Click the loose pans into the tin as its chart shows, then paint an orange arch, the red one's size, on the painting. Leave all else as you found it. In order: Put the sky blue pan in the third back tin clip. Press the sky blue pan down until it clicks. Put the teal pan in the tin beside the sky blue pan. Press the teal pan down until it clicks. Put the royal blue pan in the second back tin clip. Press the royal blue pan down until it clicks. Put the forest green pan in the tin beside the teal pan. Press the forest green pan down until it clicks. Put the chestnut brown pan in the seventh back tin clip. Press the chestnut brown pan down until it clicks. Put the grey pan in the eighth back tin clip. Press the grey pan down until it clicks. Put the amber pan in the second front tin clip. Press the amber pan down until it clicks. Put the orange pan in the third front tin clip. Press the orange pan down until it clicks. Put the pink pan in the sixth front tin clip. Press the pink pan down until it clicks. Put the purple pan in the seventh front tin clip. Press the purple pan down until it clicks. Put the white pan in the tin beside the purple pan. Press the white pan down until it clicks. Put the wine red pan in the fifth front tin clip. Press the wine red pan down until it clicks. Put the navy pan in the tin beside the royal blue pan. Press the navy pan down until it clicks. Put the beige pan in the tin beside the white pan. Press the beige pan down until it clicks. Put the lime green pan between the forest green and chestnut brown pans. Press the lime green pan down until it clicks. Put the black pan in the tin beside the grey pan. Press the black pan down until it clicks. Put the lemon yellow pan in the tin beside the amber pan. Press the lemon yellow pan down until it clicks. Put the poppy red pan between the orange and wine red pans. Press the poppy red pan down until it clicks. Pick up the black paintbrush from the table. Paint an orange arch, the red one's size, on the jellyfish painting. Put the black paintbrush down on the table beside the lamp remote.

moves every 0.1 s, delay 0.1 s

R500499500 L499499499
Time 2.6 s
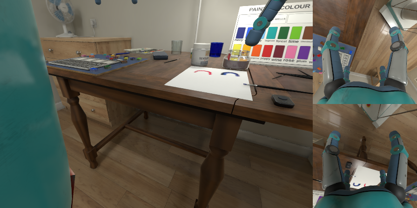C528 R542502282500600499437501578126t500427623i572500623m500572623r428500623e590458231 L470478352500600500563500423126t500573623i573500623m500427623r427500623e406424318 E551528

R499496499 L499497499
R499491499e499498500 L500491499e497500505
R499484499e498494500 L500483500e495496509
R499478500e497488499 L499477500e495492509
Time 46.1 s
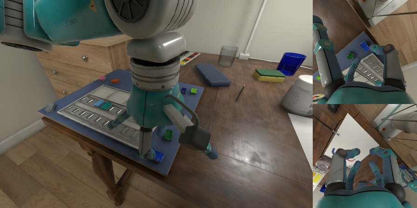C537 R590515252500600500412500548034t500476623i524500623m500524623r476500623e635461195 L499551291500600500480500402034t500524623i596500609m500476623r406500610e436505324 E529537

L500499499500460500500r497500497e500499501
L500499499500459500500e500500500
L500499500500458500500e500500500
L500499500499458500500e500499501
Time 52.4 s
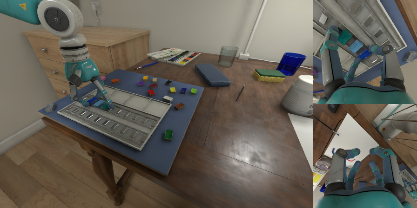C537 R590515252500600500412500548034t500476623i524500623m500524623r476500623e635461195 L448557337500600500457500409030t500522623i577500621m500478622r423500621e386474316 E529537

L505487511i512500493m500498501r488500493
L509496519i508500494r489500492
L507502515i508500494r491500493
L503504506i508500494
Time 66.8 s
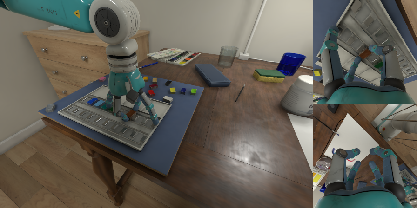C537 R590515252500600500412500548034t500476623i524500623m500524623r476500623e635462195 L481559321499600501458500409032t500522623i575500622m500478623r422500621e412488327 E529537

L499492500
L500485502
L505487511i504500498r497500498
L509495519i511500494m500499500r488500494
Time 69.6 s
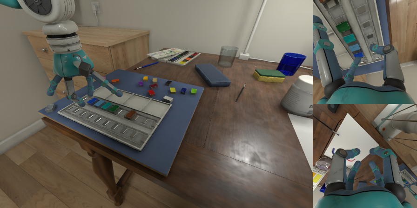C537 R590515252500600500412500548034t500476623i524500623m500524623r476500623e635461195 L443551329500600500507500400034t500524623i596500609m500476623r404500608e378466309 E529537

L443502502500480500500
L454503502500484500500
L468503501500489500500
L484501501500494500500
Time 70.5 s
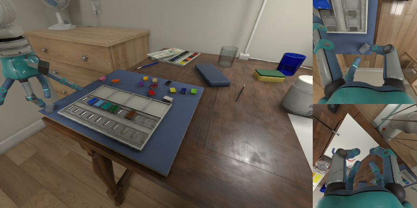C537 R590515252500600500412500548034t500476623i524500623m500524623r476500623e635461195 L418553329500600501536501407034t500524623i596500609m500476623r404500608e371455298 E529537

L499505501500499500500
L498512503
L498515502
L500513500500499500500t500496500m500504500
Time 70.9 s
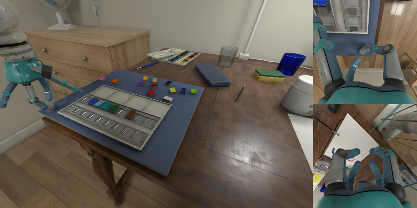C537 R590515252500600500412500548034t500476623i524500623m500524623r476500623e635461195 L418558330500600500536500407034t500524623i596500609m500476623r404500608e371458299 E529537

L500510499t500495500m500505500
L500508500500500500500t500495500m500505500
Lt500495500m500505500
L500502499t500497499m500504499r500500501
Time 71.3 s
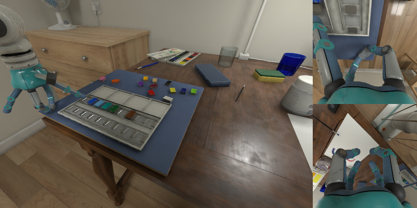C537 R590515252500600500412500548034t500476623i524500623m500524623r476500623e635462195 L418560331500600501537501407026t500520623i596500609m500480623r404500608e372461301 E529537

L499494499t500494497i498500502m500510496r502500502
L502486499500501500500t500492495i494500505m500514493r505500504
L516482497500505500500i493500505r505500504
L532485493500511500500t500491496i494500505r505500504
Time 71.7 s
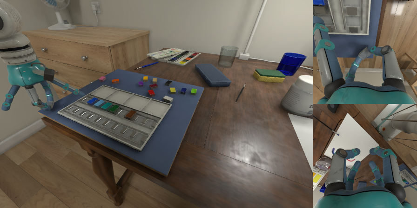C537 R590515252500600500412500548034t500476623i524500623m500524623r476500623e635462195 L421556330500600500534500406024t500519622i591500613m500482622r408500611e372459300 E529537

L548492491500516500500i495500504m500512495r505500504e515518522
L558497490500520500500i494500504r505500504e522528530
L563498489500521500500i495500503r506500504
L562498487500521500500i497500502m500513494r506500504
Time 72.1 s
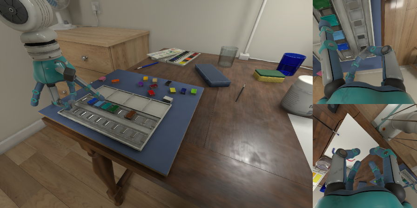C537 R590515252500600500412500548034t500476623i524500623m500524623r476500623e635462195 L444555326500600500508500400024t500519622i585500617m500481623r413500616e381470312 E529537

L563498487501522500500i496500502r506500504
L563499488501522500500i495500503r506500503
L562501488500521500500
L560502488500520500500
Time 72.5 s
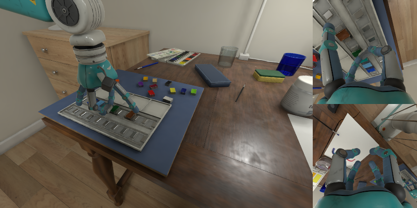C537 R590515252500600500412500548034t500476623i524500623m500524623r476500623e635462195 L471555321500600500475500403024t500519622i580500620m500481623r420500620e402484324 E529537

L548503490501516499500i498500501r504500502
L533503493501511499500
L516501496500506500500
L505499498500502500500
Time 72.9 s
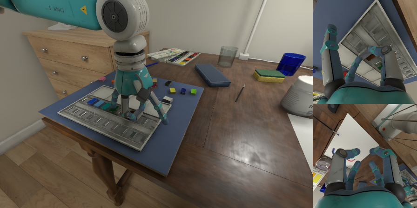C537 R590515252500600500412500548034t500476623i524500623m500524623r476500623e635462195 L487557318500600500458500409024t500519622i579500621m500481623r424500622e417490328 E529537

hold
hold
L499499500
hold
L499501499
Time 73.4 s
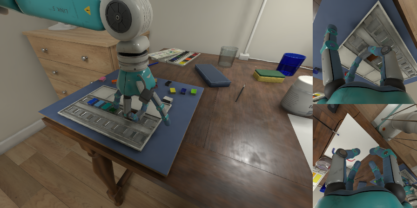C537 R590515252500600500412500548034t500476623i524500623m500524623r476500623e635462195 L487557318500600500458500409024t500519622i579500621m500481623r424500622e417490328 E529537

L499504499500501500500
L499505499
L499505499
L500504499t500496498m500507497
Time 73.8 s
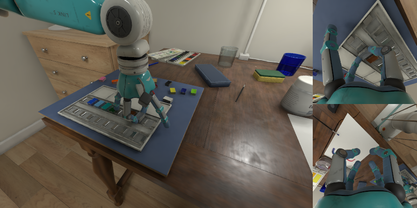C537 R590515252500600500412500548034t500476623i524500623m500524623r476500623e635462195 L487559318500600500457500409024t500519622i578500621m500481623r423500621e417491328 E529537

Lt500501500m500501500
Lt500502500m500498500
Lt500502500m500497500
Lt500502500
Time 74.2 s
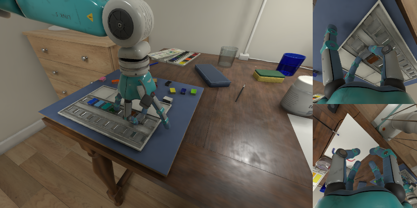C537 R590515252500600500412500548034t500476623i524500623m500524623r476500623e635462195 L487559318499600501457500409028t500521623i579500621m500480623r423500621e418491328 E529537

hold
Lm500499500
Lr502500501
L498496500r503500501
L498488500
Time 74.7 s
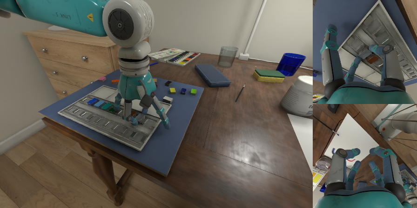C537 R590515252500600500412500548034t500476623i524500623m500524623r476500623e635462195 L487559318499600501458500409031t500523623i579500621m500478623r424500621e418491328 E529537

L502486506r502500501
L508491516i507500496m500499500r492500496
L509498519i511500493r486500492
L505503510t500501500i511500493r485500491
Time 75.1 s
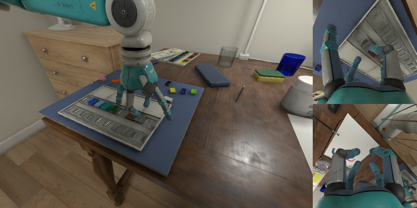C537 R590515252500600500412500548034t500476623i524500623m500524623r476500623e635462195 L489555323500600500458500409032t500523623i583500618m500477623r419500619e419489329 E529537

L501505502i510500493m500499500r487500491
L500506499i508500493r490500493
L500508499i506500495r494500496
L500511499r497500497
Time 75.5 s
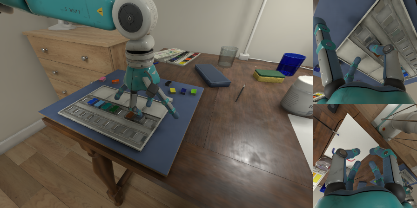C537 R590515252500600500412500548034t500476623i524500623m500524623r476500623e635462195 L490558324500600500458500409032t500522622i593500611m500477623r405500610e420490329 E529537

L500512499r499500499
L500511500t500503502i503500497
Lt500504503
Lt500505504
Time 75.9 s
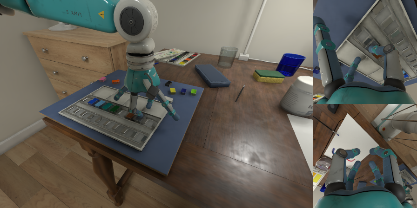C537 R590515252500600500412500548034t500476623i524500623m500524623r476500623e635462195 L490559324500600499457499410031t500521620i594500611m500477623r404500609e420491329 E529537

Lt500505505i503500497
L500505501t500506505
L500498501t500507505
L500491501t500507505
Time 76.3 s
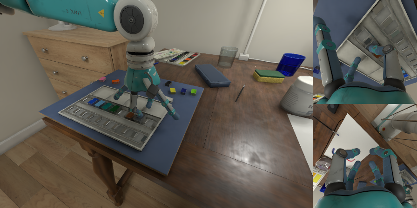C537 R590515252500600500412500548034t500476623i524500623m500524623r476500623e635462195 L490558324500600499457499410032t500522623i594500611m500477623r404500608e420490329 E529537

L500484500
L499482508501498500500t500500499
L498488523501494500500t500497497
L498494541501490500500t500496497
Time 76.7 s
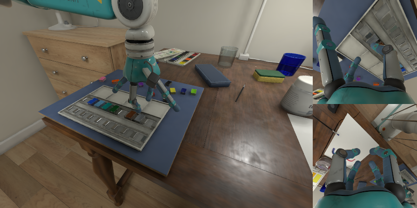C537 R590515252500600500412500548034t500476623i524500623m500524623r476500623e635462195 L489552328500600500461500408036t500526625i594500611m500477623r404500609e419486330 E529537

L498497554500487500500
L497498561500485500500
L497499563500484500500
L497500563501485500500
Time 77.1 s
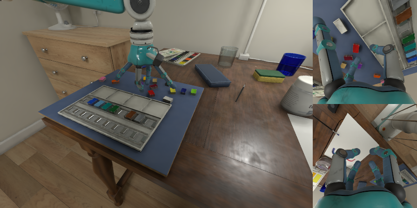C537 R590515252500600500412500548034t500476623i524500623m500524623r476500623e635462195 L488552353500600499482499402034t500524623i594500611m500477623r404500609e422485330 E529537

L497501564501485500500
L498501556501486500500
L498502542501489500500
L499501525502494500500
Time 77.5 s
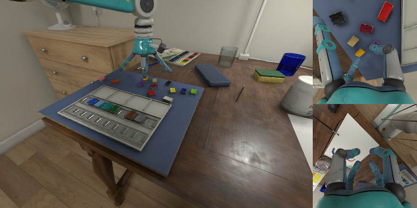C537 R590515252500600500412500548034t500476623i524500623m500524623r476500623e635462195 L487553377500600499502499400034t500524623i594500611m500477623r404500609e433486331 E529537

L499500510
L499499502501499500500
hold
hold
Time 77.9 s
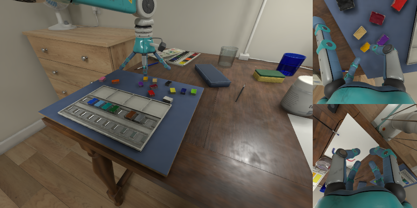C537 R590515252500600500412500548034t500476623i524500623m500524623r476500623e635462195 L486553380500600500504500400034t500524623i594500611m500477623r404500609e435486331 E529537

L499505498
L498512498500499500500
L499515499500498500500
L500513499t500496500i502500498m500503500
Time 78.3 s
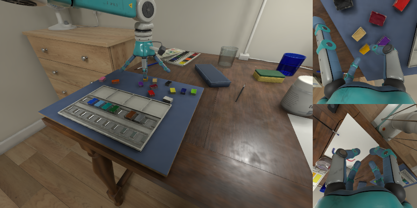C537 R590515252500600500412500548034t500476623i524500623m500524623r476500623e635462195 L486558379500600500506500400034t500524623i594500611m500477623r404500609e436488331 E529537

L500510499t500495500m500504500
L500508499t500495500m500504500
Lt500495500m500504500
L499500500t500499500m500502500
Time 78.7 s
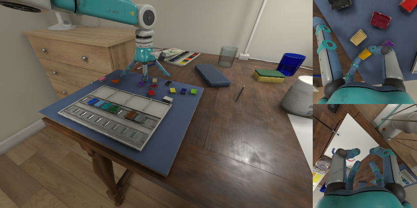C537 R590515252500600500412500548034t500476623i524500623m500524623r476500623e635462195 L486561379500600500506500400027t500519623i593500611m500479623r404500609e437490330 E529537

L499493500t500496498i502500498m500507497r502500502
L497485498t500493496i499500501m500512494r505500504
L489482487500503500500t500491496i496500503m500513494
L479485474500506500500t500491496i495500504m500513494r505500504
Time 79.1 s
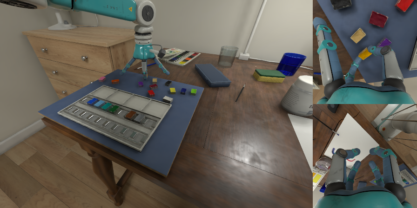C537 R590515252500600500412500548034t500476623i524500623m500524623r476500623e635462195 L484557377500600500504500400024t500518623i591500613m500481622r408500612e431487331 E529537

L468492461500509500500i495500504r505500504
L462497453499512500500i495500503r505500504
L458499448499513500500i497500502r506500504
L458499448499513499500i498500501r506500504
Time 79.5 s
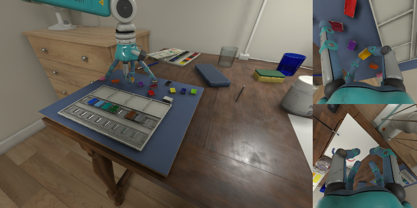C537 R590515252500600500412500548034t500476623i524500623m500524623r476500623e635462195 L470555359500600501488501401024t500518623i585500617m500481622r413500616e408483327 E529537

L459499448499513499500i496500502r506500503
L459499448499513500500r505500503
L459501449499513500500i496500503r505500502
L461503451499512500500i495500502r505500502
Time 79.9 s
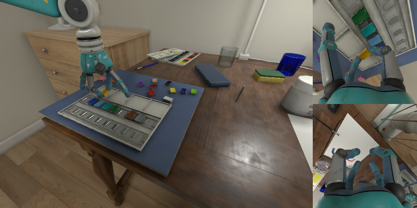C537 R590515252500600500412500548034t500476623i524500623m500524623r476500623e635462195 L452555337500600501469501405024t500518623i582500619m500481622r419500620e388476317 E529537

L469504461499510500500i497500502r504500502
L478503473499507500500i500500499r503500502
L489501486i499500500
hold
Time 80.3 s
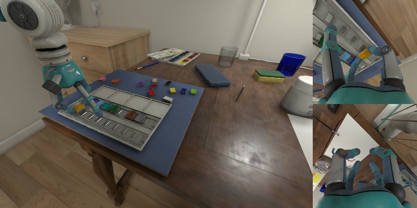C537 R590515252500600500412500548034t500476623i524500623m500524623r476500623e635462195 L442557324500600500459500409024t500518623i579500620m500481622r423500622e380471310 E529537

Li497500501r501500500
L500499500
hold
L499502502500501500500
L499505504
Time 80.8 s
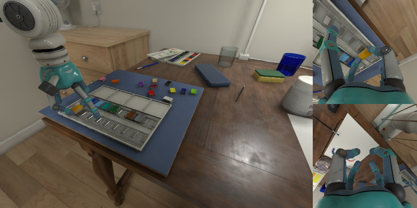C537 R590515252500600500412500548034t500476623i524500623m500524623r476500623e635462195 L442557324500600500458500409024t500518623i576500621m500481622r425500622e380471310 E529537

L500505503500501500500
L500504501t500494497m500509496
Lt500498499m500503499
Lt500501500m500499500
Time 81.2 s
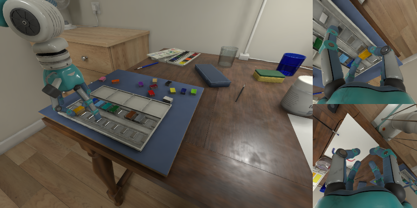C537 R590515252500600500412500548034t500476623i524500623m500524623r476500623e635462195 L442559325500600500457500410024t500518623i576500621m500481622r425500622e380473311 E529537

Lt500502500m500498500
Lt500503500m500497500
Lt500502500
L500498499t500502500i501500499m500499500r499500499
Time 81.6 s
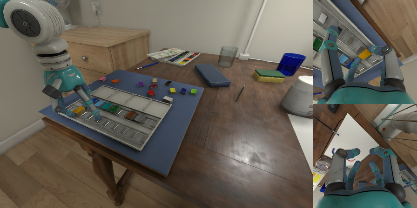C537 R590515252500600500412500548034t500476623i524500623m500524623r476500623e635462195 L442559325500600500457500410030t500521623i576500621m500478623r425500622e380473311 E529537

L500491499i510500495r490500495
L499483498t500501500i514500492m500499500r488500494
L494486489t500501500r485500491
L491495481i510500493r489500492
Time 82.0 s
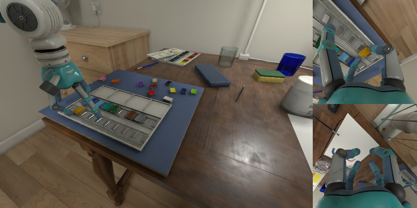C537 R590515252500600500412500548034t500476623i524500623m500524623r476500623e635462195 L442555325500600500457500410032t500523623i586500616m500477623r415500617e379469309 E529537

L493502485i508500494r491500493
L497505494i506500495
L499506499i504500497
L500506500
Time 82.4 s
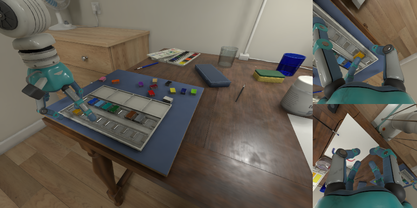C537 R590515252500600500412500548034t500476623i524500623m500524623r476500623e635462195 L439557320500600500457500410033t500523623i594500610m500477623r405500610e377469308 E529537

L500509499i501500499r499500499
L500512498m500499501
L499511497m500497503
Lm500495505
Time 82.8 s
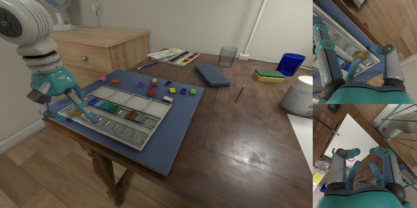C537 R590515252500600500412500548034t500476623i524500623m500524623r476500623e635462195 L440559321500600502457502410029t500523623i594500611m500481619r404500609e378471309 E529537

Li502500498m500493506
Li502500498m500492507
L497506495i502500498m500491508
L497500496i502500498m500490508
L498492496i504500496m500489508
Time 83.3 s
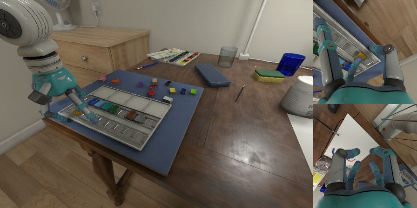C537 R590515252500600500412500548034t500476623i524500623m500524623r476500623e635462195 L440558321501600502457502410030t500523623i592500612m500480621r404500608e377470308 E529537

L498487498m500489506
L500483501499498500500m500493502
L503486509500489500500m500503497
L506491518500478500500m500506496e507499506
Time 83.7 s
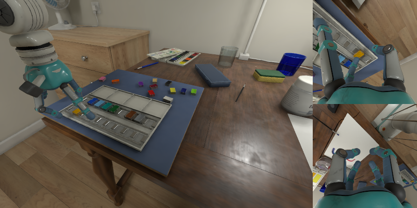C537 R590515252500600500412500548034t500476623i524500623m500524623r476500623e635462195 L440553320500600500460501408040t500523623i592500612m500470627r404500608e377467308 E529537

L508496527499467500500e510504510
L510498532499459500500m500503498
L511499534500456501500
L511499534500456501500
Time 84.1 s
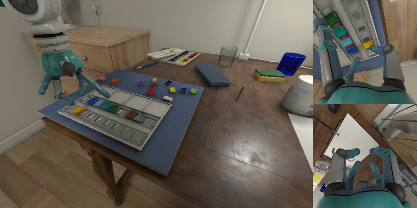C537 R590515252500600500412500548034t500476623i524500623m500524623r476500623e635461195 L443551332500600500511500401034t500523623i592500612m500476623r404500608e382470312 E529537

L511499535500456500500
L511499535500456500500
L511499535501456500500
L511499535501456500500
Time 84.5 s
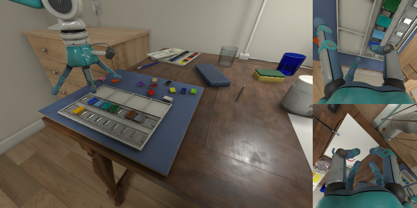C537 R590515252500600500412500548034t500476623i524500623m500524623r476500623e635461195 L448551348500600499570500429033t500523623i592500612m500476623r404500608e389475318 E529537

L511499535501456501500
L511499535501456500500e523508513
L511500535501456500500
L511501534500458500500
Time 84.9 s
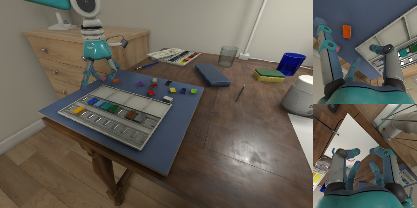C537 R590515252500600500412500548034t500476623i524500623m500524623r476500623e635462195 L453552363500600500599500487033t500523623i592500612m500476623r404500608e398480323 E529537

L509502526500466500500
L506502518501476500500
L502500509501488500500
hold
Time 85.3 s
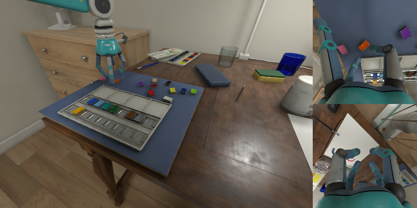C537 R590515252500600500412500548034t500476623i524500623m500524623r476500623e635462195 L456553373500600499596500529033t500523623i592500612m500476623r404500608e405483326 E529537

hold
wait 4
L499499499
hold
hold
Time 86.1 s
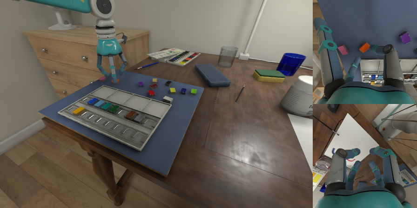C537 R590515252500600500412500548034t500476623i524500623m500524623r476500623e635462195 L456553373500600500595500532033t500523623i592500612m500476623r404500608e405483326 E529537

hold
L499505499
L498512499
L498515499500499500500
L499513499t500497500m500504500
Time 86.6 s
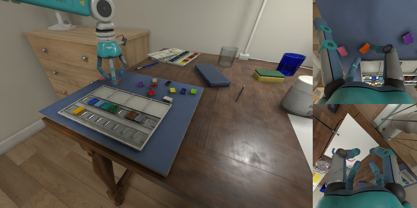C537 R590515252500600500412500548034t500476623i524500623m500524623r476500623e635462195 L455557373500600500595500532033t500523623i592500612m500476623r404500608e405485326 E529537

L500510499t500496500
L500508500t500496500m500505500
Lt500496500m500505500
L499500499t500499499m500503499
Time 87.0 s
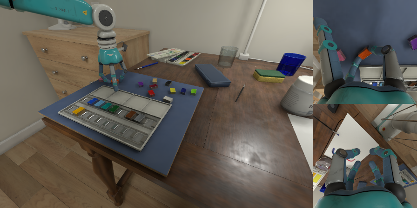C537 R590515252500600500412500548034t500476623i524500623m500524623r476500623e635462195 L455561373500600500594500533027t500520623i592500612m500479623r404500608e406487326 E529537

L499493499t500496498i503500498m500508497r503500502
L499485497500499500500t500492496i499500500m500512494r505500504
L498481485500494500500i496500503m500512494r505500504
L495485469500487500500t500491496i495500504r505500504
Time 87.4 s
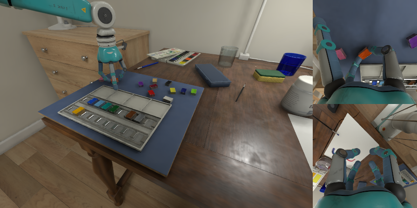C537 R590515252500600500412500548034t500476623i524500623m500524623r476500623e635462195 L455557372500600500594500535024t500519623i592500612m500482622r407500611e403484325 E529537

L493492455500480500500i495500504m500511495r505500504
L492497446500475499500i494500504r505500504
L492499441499473499500r506500504
L491499440499473500500i496500503r506500504
